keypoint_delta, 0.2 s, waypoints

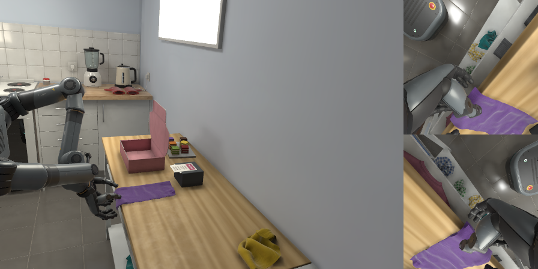R -297 685 1028, 76 29 59, -23 96 -18, 59, tips 17 9 123, 27 84 124, 6 85 124, -16 85 121. L -339 683 1126, 95 30 9, 30 -96 2, 57, tips 17 -10 124, 27 -84 125, 6 -84 125, -16 -84 121. Base. Camera 1478, 3 32 95, 100 -9 0

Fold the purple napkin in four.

R505500503501496500499504499t500497500i500503500m500502500r500503500 L507500503502494500498507500t500504500i501497500m500497500r500497500 B500500500
